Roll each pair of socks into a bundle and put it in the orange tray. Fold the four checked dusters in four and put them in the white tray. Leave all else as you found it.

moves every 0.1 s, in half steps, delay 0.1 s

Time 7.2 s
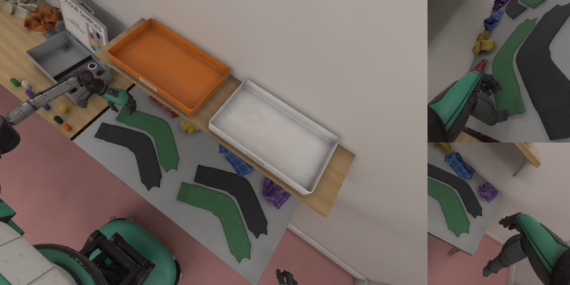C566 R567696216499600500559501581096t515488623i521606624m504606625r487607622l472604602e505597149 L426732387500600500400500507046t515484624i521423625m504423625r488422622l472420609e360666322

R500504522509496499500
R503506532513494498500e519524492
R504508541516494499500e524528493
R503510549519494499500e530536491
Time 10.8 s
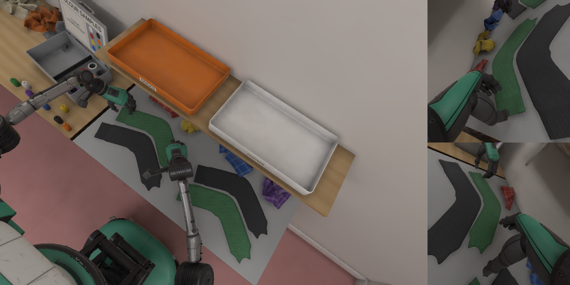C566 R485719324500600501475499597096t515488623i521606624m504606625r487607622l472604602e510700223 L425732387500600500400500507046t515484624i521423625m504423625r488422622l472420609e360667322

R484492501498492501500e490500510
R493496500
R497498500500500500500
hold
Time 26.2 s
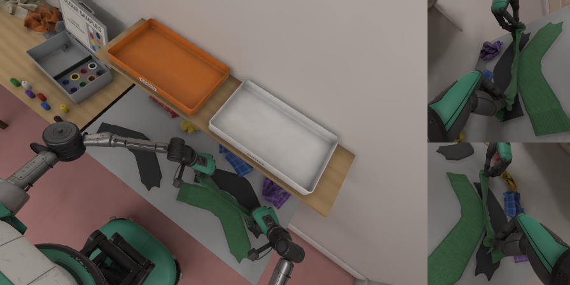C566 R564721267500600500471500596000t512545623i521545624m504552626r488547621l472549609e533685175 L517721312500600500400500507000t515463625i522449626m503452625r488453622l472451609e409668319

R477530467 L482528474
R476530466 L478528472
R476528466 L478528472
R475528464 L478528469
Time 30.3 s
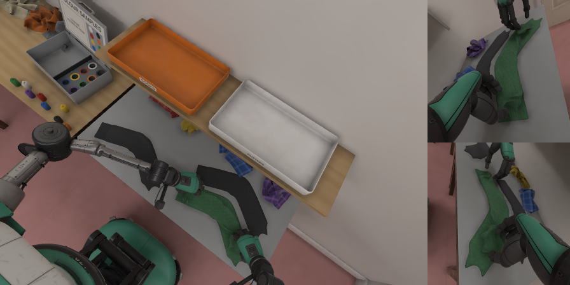C566 R553731246500600500471500596040t515519624i521574626m504575625r487575622l473577609e524680150 L504732298500600500400500507040t515481624i521425625m504425625r488425621l472424609e398674321

R545492544 L528494539
R548496547 L530496540
R547498546 L530498540
R545502547 L530504540
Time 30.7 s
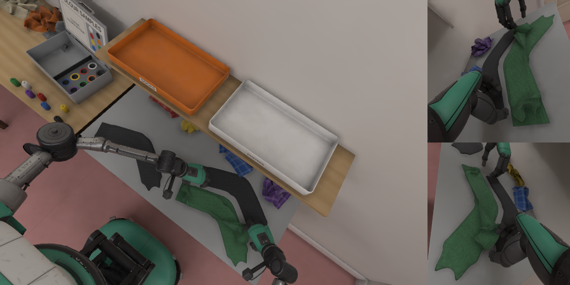C566 R562730254500600500471500596040t515519624i521574626m504575625r487575622l473577609e529683161 L509730305500600500400500507040t515481624i521425625m504425625r488425621l472424609e402672320

R539508546 L529510541
R532516539 L524514534
R522520528 L517516525
R510512515 L509512513
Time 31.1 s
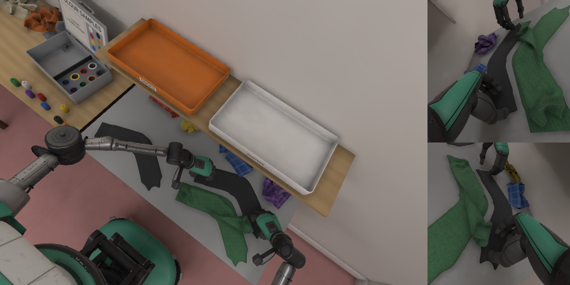C566 R571733264499600500471500596040t515519624i521574626m504575625r487575622l473577609e532687175 L516733314500600500400500507040t515481624i521425625m504425625r488425621l472424609e408673318

hold
L500498500
hold
hold
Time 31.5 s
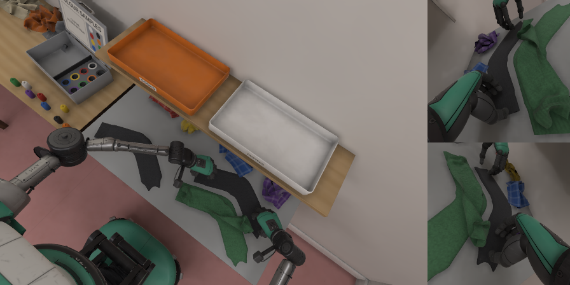C566 R572734265500600500471500596040t515519624i521574626m504575625r487575622l473577609e532687178 L516734315500600500400500507040t515481624i521425625m504425625r488425621l472424609e409674317

hold
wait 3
R493488497500494500500t500495500i500506500m500505500r500506500l500505500
R487476495500488500500t500491500i500509500m500509500r500509500l500509500
R477470492500482500500t500492500i500508500
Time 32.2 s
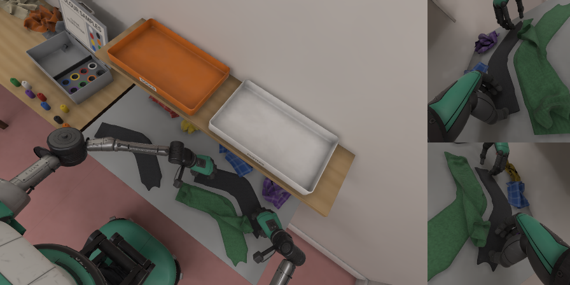C566 R571733265500600500469500595042t515518624i521575626m504576625r487576622l473578609e532687177 L517734315500600500400500507040t515481624i521425625m504425625r488425621l472424609e409674317

R466474490500478500500
R458488485500472500500
R456500487498470501500
R464516491498478501500
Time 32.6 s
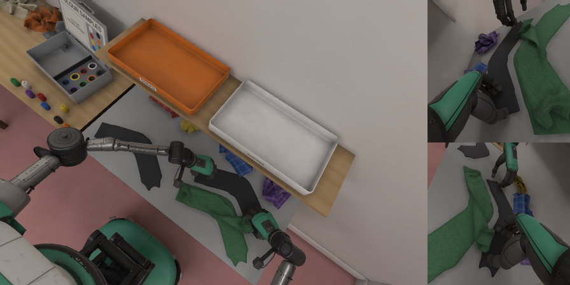C566 R565728263501600500454500589058t515510624i521583626m504583625r487584622l473586609e532686175 L517734315500600500400500507040t515481624i521425625m504425625r488425621l472424609e409674317

R475528496500488500500
R488534496
R496532498
R500520500
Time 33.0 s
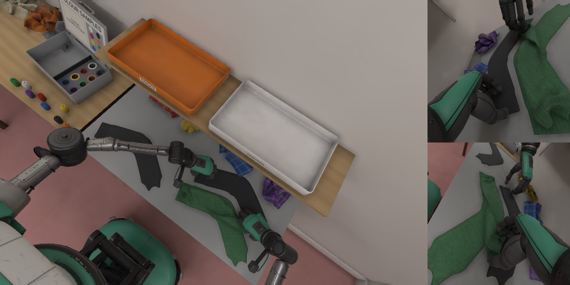C566 R559733262501600500444500583058t515510624i521583626m504583625r487584622l473586609e531687174 L517734315500600500400500507040t515481624i521425625m504425625r488425621l472424609e409674317

R500506500
hold
hold
Rt500504500i500498500m500497500r500497500l500497500
Rt500506500i500495500m500495500r500495500l500495500
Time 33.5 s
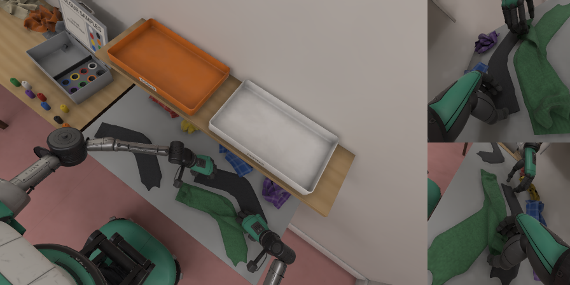C566 R559736262500600500444500583058t515510624i521583626m504583625r487584622l473586609e530688174 L517734315500600500400500507040t515481624i521425625m504425625r488425621l472424609e409674317

Rt500506500m500495500r500495500l500495500
Rt500505500i500495500m500495500r500495500l500495500
Rt500504500i500495500m500495500r500495500l500495500
Rt500504500i500494500m500495500r500495500l500495500
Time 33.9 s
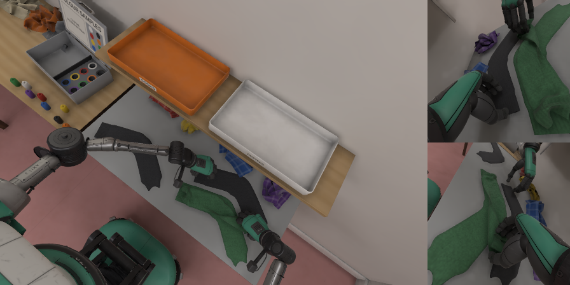C566 R559736262500600500444500583045t515517624i521577626m504577625r487577622l473579609e530688174 L517734315500600500400500507040t515481624i521425625m504425625r488425621l472424609e409674317

Rt500503500i500494500m500495500r500494500l500495500
Rt500504500i500494500m500495500r500494500l500495500
Rt500504500i500494500m500495500r500494500l500495500
Rt500504500i500494500m500495500r500494500l500495500
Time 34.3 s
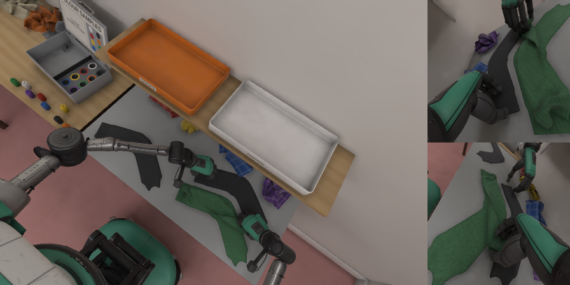C566 R559736262500600500444500583034t515521624i521569626m504571626r487570622l472572609e530688174 L517734315500600500400500507040t515481624i521425625m504425625r488425621l472424609e409674317

Rt500504500i500494500m500495500r500494500l500495500
Rt500504500i500493500m500494500r500494500l500495500
Rt500504500i500493500m500494500r500494500l500495500
Rt500504500i500493500m500494500r500494500l500495500
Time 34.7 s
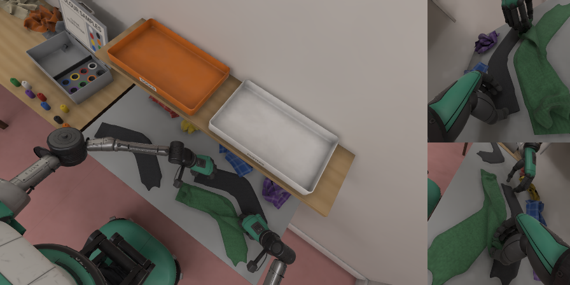C566 R559736262500600500444500583022t515526624i521562626m504564626r487562622l472566609e530688174 L517734315500600500400500507040t515481624i521425625m504425625r488425621l472424609e409674317

Rt500505500i500493500m500494500r500494500l500495500
Rt500505500i500493500m500494500r500494500l500495500
Rt499505500i500493499m500494500r500494500l500495500
Rt499505500i500492498m500494500r500494499l500495500
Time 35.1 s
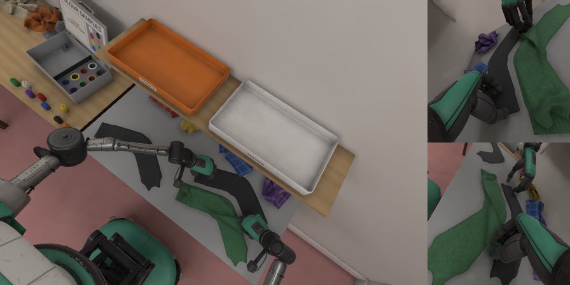C566 R559736262500600500444500583009t516531624i521554626m504556626r487555622l472560609e530688174 L517734315500600500400500507040t515481624i521425625m504425625r488425621l472424609e409674317

Rt500505500m500494499r500494499l500494500
Rt500506500m500494499r500495500l501494500
Rt500507499m500494499l501494500
Rt501510497i499495498m500497499
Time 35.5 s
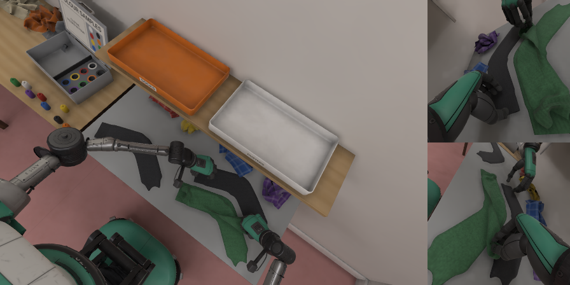C566 R559736262500600500444500583002t515534625i521550626m504551626r487548622l472553609e530688174 L517734315500600500400500507040t515481624i521425625m504425625r488425621l472424609e409674317

Rt503528489i498485494m501492496l500497500
Rt505541478i497476488m501488493
Rt506546474i497473486m501487492
hold
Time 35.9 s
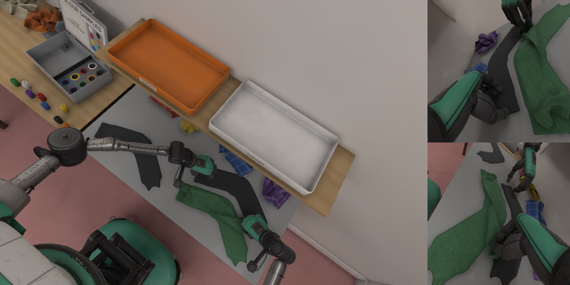C566 R559736262500600500444500583000t515535625i520549625m506551626r487547622l472549610e530688174 L517734315500600500400500507040t515481624i521425625m504425625r488425621l472424609e409674317

hold
hold
hold
R500488493498494501500
R499478484500490503500
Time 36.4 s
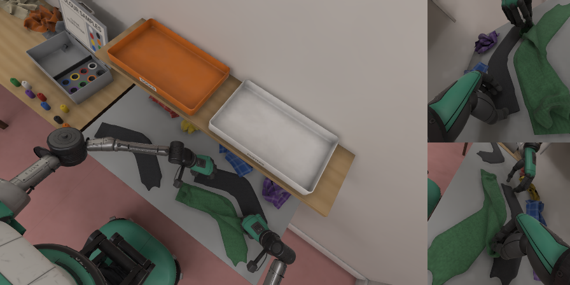C566 R559735261500600500444500583000t516535625i521549625m506552627r487547622l472549609e530688174 L517734315500600500400500507040t515481624i521425625m504425625r488425621l472424609e409674317

R495476472501486502500
R491480462500480500500
R491488455500478500500
R489496454500476500500
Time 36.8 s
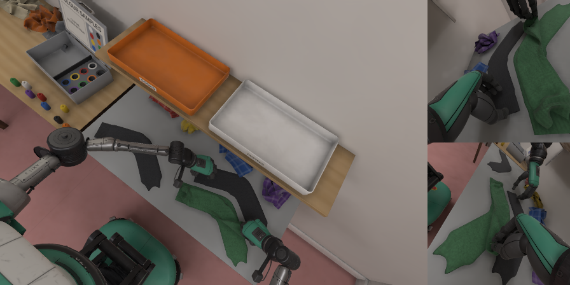C566 R558731255500600500434500575000t516536625i521549625m506552627r487547622l472549609e531686171 L517734315500600500400500507040t515481624i521425625m504425625r488425621l472424609e409674317

R487504450498476501500
R487506450498474501500
R487512450498476501500
R489516454500478500500
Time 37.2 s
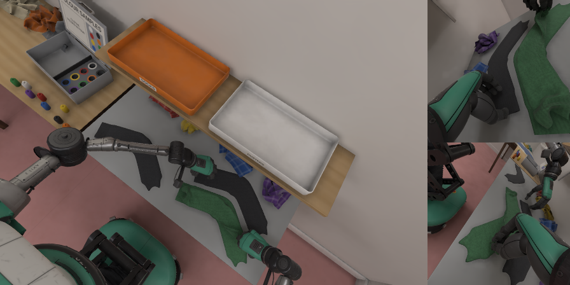C566 R555732244500600500421500562000t516536625i521550625m506552627r487547622l472549609e531683165 L517734315500600500400500507040t515481624i521425625m504425625r488425621l472424609e409674317

R490516461500482500500
R492514471498486501500
R494510485498492501500
hold
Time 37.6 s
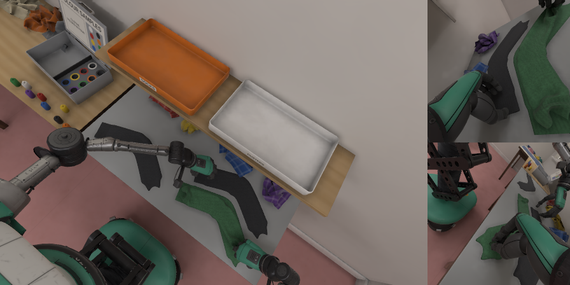C566 R553735237499600500414500552000t516536625i521550625m506552627r487547622l472549609e530681160 L516734315500600500400500507040t515481624i521425625m504425625r488425621l472424609e409674317

hold
hold
R500500490
R500502483499500498500
R500502486
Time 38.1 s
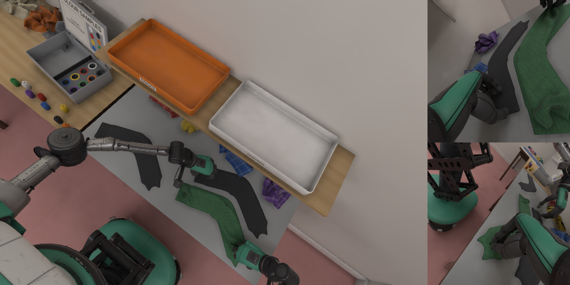C566 R553735236499600500414500551000t516536625i521550625m506552627r487547622l472549609e530681159 L517734315500600500400500507040t515481624i521425625m504425625r488425621l472424609e409674317

hold
hold
hold
Rt505544475i496475486l500501500
Rt502528487i498489495m499498497r499510502l496510502
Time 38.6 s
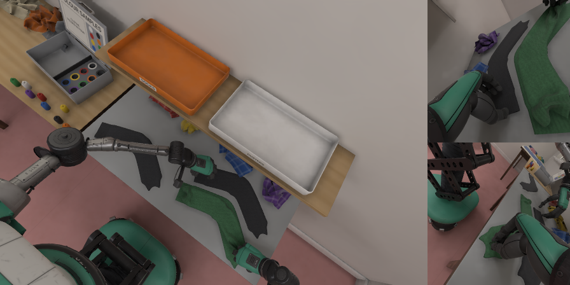C566 R553736234500600499414500551000t516536625i521550625m506552627r487547622l472549609e529680158 L517734315500600500400500507040t515481624i521425625m504425625r488425621l472424609e409674317

Rt499494500i500517502m498522501r498524502l498522503
Rt499469500i500538501m498533500r499538500l500537500
Rt500461500i500537499m499529499r501532498l503532497
Rt500472499i500524497m500517498r502519498l503518496
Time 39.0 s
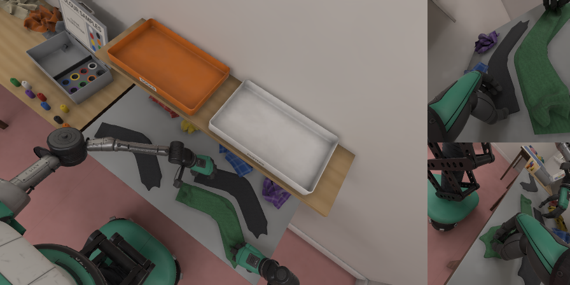C566 R553736234500600499414500551009t515537624i521558627m504564627r486564624l469565612e529680158 L517734315500600500400500507040t515481624i521425625m504425625r488425621l472424609e409674317

Rt500490499i500508498m500509499r501508499l502508497
hold
Rl500502500
hold
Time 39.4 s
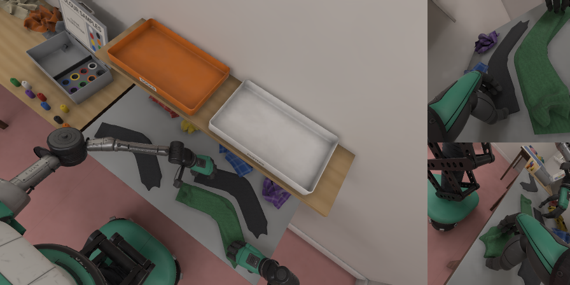C566 R553736234500600499414500551072t515503624i521591625m504590626r487590622l472592608e529680158 L517734315500600500400500507040t515481624i521425625m504425625r488425621l472424609e409674317

hold
hold
Rl500502499
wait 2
R500488500502504499500e503488493
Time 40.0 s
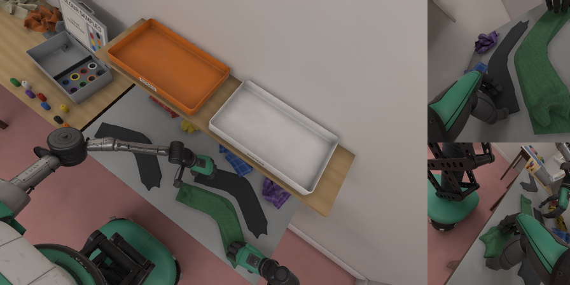C566 R553736234500600499414500551072t515503624i521591625m504590626r487591622l473589609e529680158 L517734315500600500400500507040t515481624i521425625m504425625r488425621l472424609e409674317

R500478500502506499500e504480488
R500468500500508500500
R500462500501510502500
R500460500501510502500
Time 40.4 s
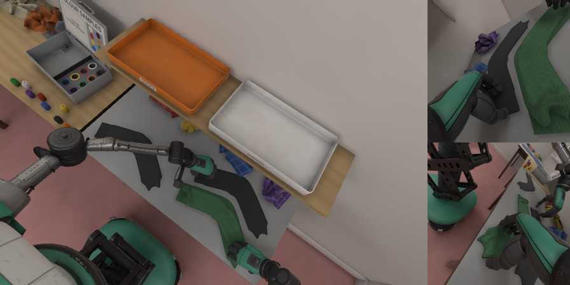C566 R553733234501600500416501554072t515503624i521591625m504590626r487591622l473589609e530676156 L517734315500600500400500507040t515481624i521425625m504425625r488425621l472424609e409674317

R499462498500510500500
R499466498500510500500
R500474500500508500500
R500486500
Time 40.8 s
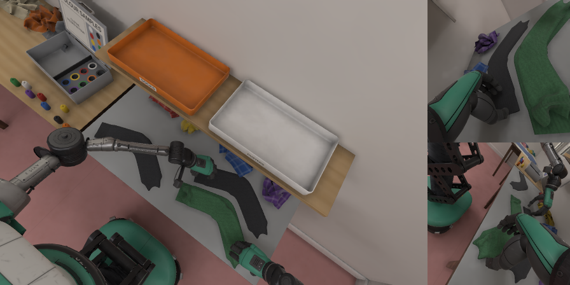C566 R553723234500600500421500561072t515503624i521591625m504590626r487591622l473589609e530672153 L517734315500600500400500507040t515481624i521425625m504425625r488425621l472424609e409674317

hold
hold
R509500513500508500500t500503500i500497500m500497500r500498500l499499500
R518498529500518500500t500508500i500492500m500492500r500493500l499494500
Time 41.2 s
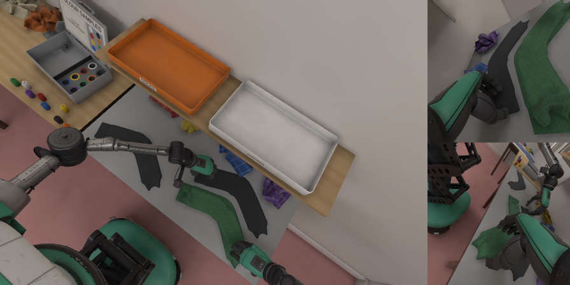C566 R553722234500600500422500562072t515503624i521591625m504590626r487591622l473589609e530671152 L517734315500600500400500507040t515481624i521425625m504425625r488425621l472424609e409674317

R525498543500526500500t500512500i500488500m500488500r500489500l499491500
R530500553502532499500t500511500i500488500m500488500r500489500
R531500554502534499500t500509500i500495500m500494500r500495499l500499499
R532500556500534500500t500503500i500495500m500496500r500495499l500498500
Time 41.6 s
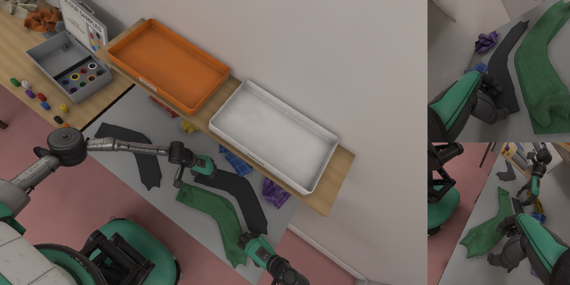C566 R557722241500600500432500573053t515512625i521581625m504581626r487582622l473580610e531675158 L517734315500600500400500507040t515481624i521425625m504425625r488425621l472424609e409674317

R532504556500534500500t500503500
R532510556502532499500t500503499m500497499
R531520554502528499500t501512498i500493499m500496499l500499500 L500502500
R530532553502526499500t500501500i500501500m500500499
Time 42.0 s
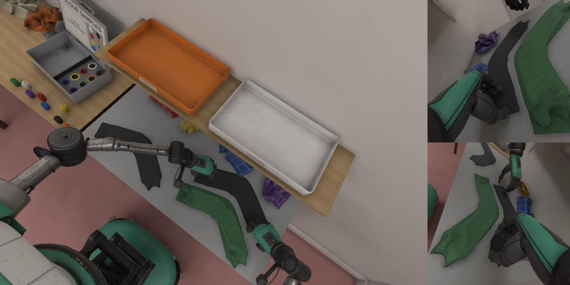C566 R564723253500600500452500588042t515518624i521574625m504575626r487576621l472578610e533680166 L517734315500600500400500507040t515481624i521425625m504425625r488425621l472424609e409674317

R525544546502522499500i500502500m500501500 L498508501e501496502
R519550533502516499500 L498512501
R510550518t500497500 L498516501
R502544506 L500516497
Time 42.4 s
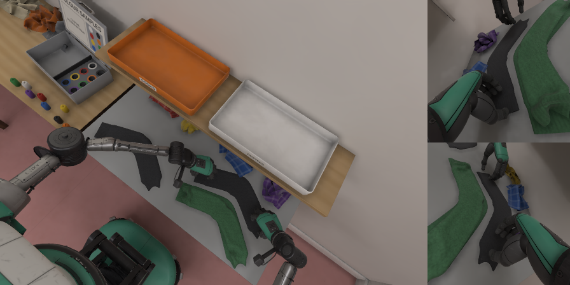C566 R571732264499600500470499595038t515521624i521574625m504574625r487575621l472577610e532686175 L516735316500600500400500507040t515481624i521425625m504425625r488425621l472424609e410673317

R500526500499500498500t500499500 L500510497
hold
R500500500
hold
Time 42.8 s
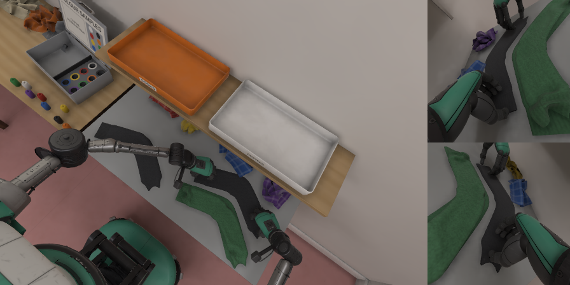C566 R571738265500600500471500596040t515519624i521575625m504574625r487575621l472577610e532688177 L516738315500600500400500507040t515481624i521425625m504425625r488425621l472424609e410674316

hold
R498502501 L500502500
R500506500 L500506500
R499508498 L500508500
R499506498 L500508500
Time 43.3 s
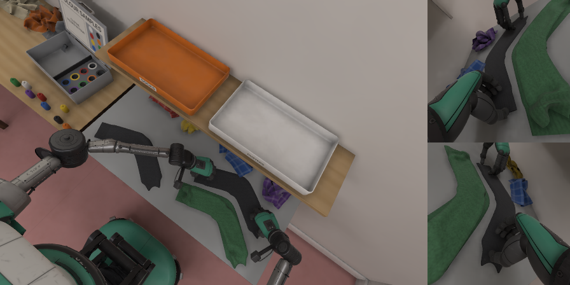C566 R571739265500600500471500596040t515519624i521575625m504574625r487575621l472577610e531688177 L517739315500600500400500507040t515481624i521425625m504425625r488425621l472424609e410675316

R500506500 L499506498
R500508500 L497506500
R500508500 L498508501
R500500500 L500500500
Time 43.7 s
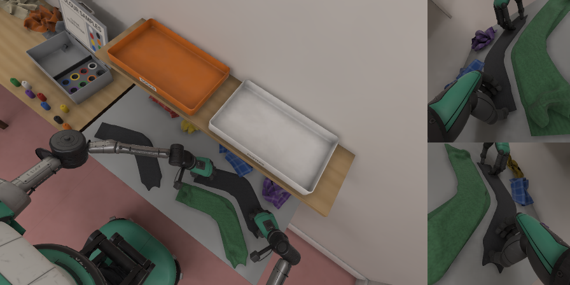C566 R571740265500600500471500596040t515519624i521574625m504574625r487575621l472577610e531688177 L516740315500600500400500507040t515480624i521425625m504425625r488425621l472424609e410675316

Li500501500
hold
hold
hold
hold
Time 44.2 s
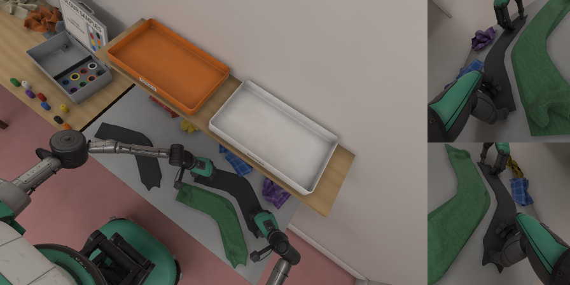C566 R571740265500600500471500596040t515519624i521574625m504574625r487575621l472577610e531688177 L517740315500600500400500507040t515481624i521426625m504425625r488425621l472424609e410675316

R500500500
Rm500501501 Li500500501
R500504500 L498504501
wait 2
R500506500 L500506500
hold
Ri500500501 Li500500499
hold
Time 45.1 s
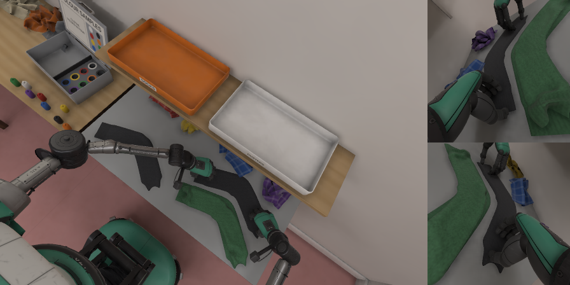C566 R571740265500600501471500596040t515519624i521574626m504574625r487575621l472577610e531689177 L516740315501600500400501507040t515481624i521426625m504425625r488425621l472424609e410676316

hold
Lm500500501
Rt500502500i500496500m500499500r500499500 Lt500499500r500501500l500503500
R500506500t500505500i500493500m500495500r500496500l500496500 L503506500t500495500i500504500m500504500r500505500l500506500
R500506503i500493499m500495500 Lm500505500l500506500
R498506504t500504500i500492499m500495500r500496500l500496500 L504506499i500504500m500505500r500504500l500506500
R498506504t500504500i500493500m500495500r500496500l500496500 L506506501t500496500i500504500m500504500r500504500l500505500
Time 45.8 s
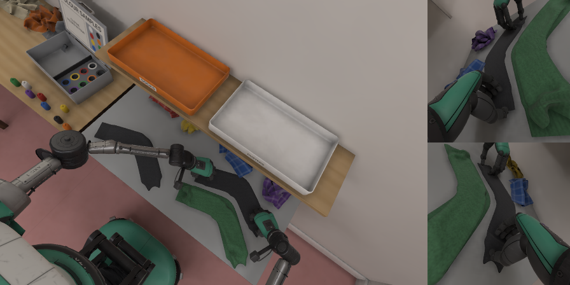C566 R571740266500600501471499596032t515523624i521569626m504570625r487572621l472574610e531689178 L517740315501600500400501507034t515478624i521428625m504428625r488429621l472429609e410676316

R499506506i500495500m500495500r500496500l500496500 L506506501t500496500m500504500r500504500l500505500
R501506504t500504500i500495500m500495500r500496500l500495500 L506506501t500496500i500503500m500504500r500504500l501505500
R501506504t500504500i500494500m500495500r500496500l500495500 L506506501t500496500i500503500m500504500r500504500l501505500
R499506506t500504500m500495500r500496500l500494500 L504506499t501496500i500503500m500504500r500504500l500505500
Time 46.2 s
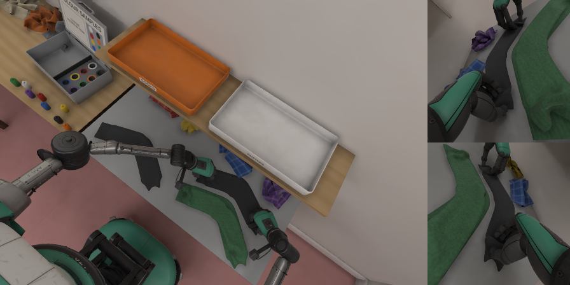C566 R571740267500600501471499596023t515526624i521563626m504565625r487568621l472570610e531689179 L518740315500600500400500507027t515475624i521432625m504433625r488433621l472434609e412676315

R498508504t500504500i500494500m500495500r500496500l500494500 L504506499t501495500i500503500m500504500r500504500l500504500
R498508504t500504500i500494500m500495500r500496500l500494500 L507506500t501495500i500503500m500504500r500504500l500504500
R498508504t500504500i500494500m500495500r500496500l500494500 Lt500495500i500503500m500504500r500504500l500504500
R498508504t500505500i500493499m500495500r500496500l501494500 L506506501t500495500i500503501m500504501r500504500l500504500
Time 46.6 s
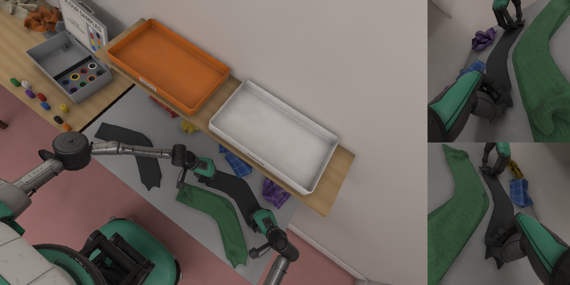C566 R570740268500600501471500596012t515530624i521556626m504558625r487563621l472563610e531689179 L519740315500600500400500507018t515470624i521436625m504438625r488438621l472440609e413676314

R498508504t500505500i500493499m500495500r500496500l501494500 L507506500t500495500i500503501m500504501r500504500l500504500
R499506506t500505500m500495500r500496500l500494500 Lt500495500i500504500m500504500r500504500l500505500
Rt500506500m500495500r500496500l500494499 L503506500t500495500i500505500m500505500r500505500l500505500
Rt500502499m500495500r500496500l500495499 Lt500495500m500505500r500505500l500505500
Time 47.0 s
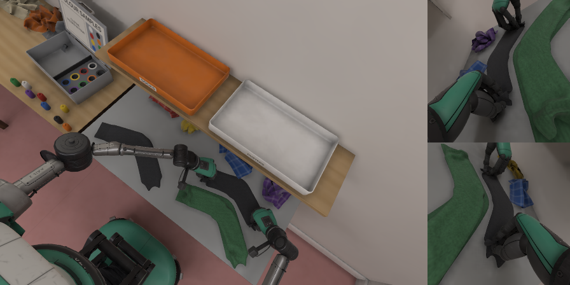C566 R570740269500600500471500596002t515534625i521549625m504552625r487557621l472554610e531689180 L520740315500600500400500507007t515464625i521442625m504444625r488443621l472446609e414676314

R500508500t501517495i499491497m500496498r500491500 Lt500494500i500505500m500505500r500505500
Rt503534485i498483492m501492495 Lt500494500i500505500m500505500r500505500
Rt506547474i496476487m501489493 Li500506500m500506500r500505500
Ri496475486 L500508500t500497499i500507499m500506499
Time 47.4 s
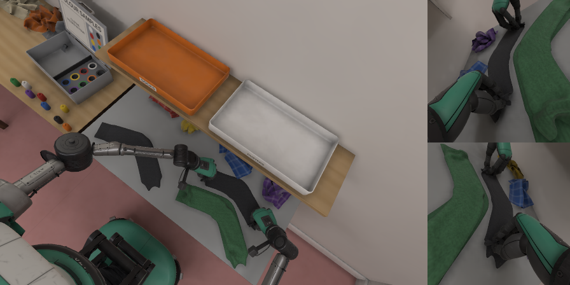C566 R570740269500600500471500596000t515536625i521549625m504548625r487549622l472549609e531689180 L520739315501600500400501507000t515462626i521446626m504448626r488450622l472451609e414676314

Lt501489497m500504498
Lt503470488i498514494m501508495
Lt505455477i497521489m501511493
Lt507450471i497525486m502513492
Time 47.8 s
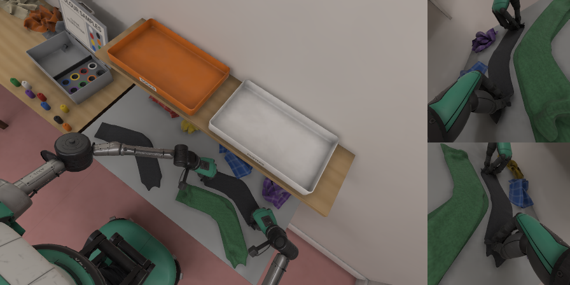C566 R570740269500600500471500596000t516537625i522549625m508549625r487547621l472549609e531689180 L521739315501600500400501507000t515463626i521448626m504450626r488453622l472451609e414676314

hold
Li497527486
hold
R498502501 L500502500
R495484503 L498486497
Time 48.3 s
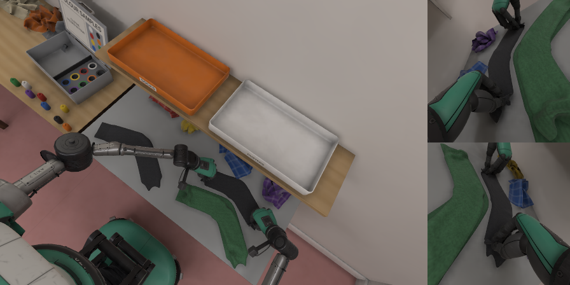C566 R570740269500600500471500596000t516537625i522549625m508549625r487547621l472549609e531689180 L520739315501600500400500507000t515460626i521446626m502451625r488453621l472451609e414676314

R492462506 L494466495
R489438505 L487442492
R483426504 L480428492
R475428503 L470430492
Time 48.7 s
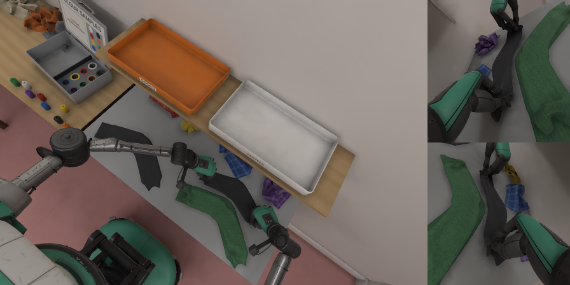C566 R568731270500600500471500596000t516537625i522549625m508549625r487547621l472549609e532687179 L518731314500600500400500507000t515459626i521446627m502452625r488453621l472451609e412673316

R466438504 L463438496
R455450505 L453450503e453472523
R441458507501500502500 L445458509
R431464507 L439464514
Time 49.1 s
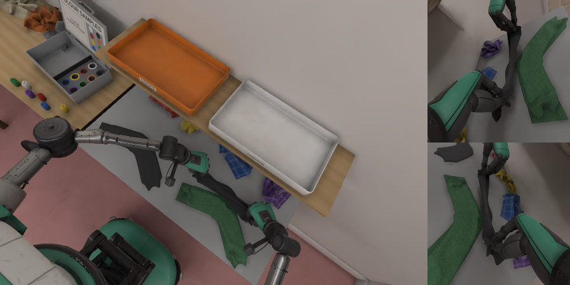C566 R561719271500600500471500596000t516537625i522549625m508549625r487547621l472549609e534684176 L511719313501600500400501507000t515459626i521446627m502452625r488453621l472451609e403667322

R428470509 L435470516
R429478518 L434476521
R431484527 L436484530
R433490537 L437492539
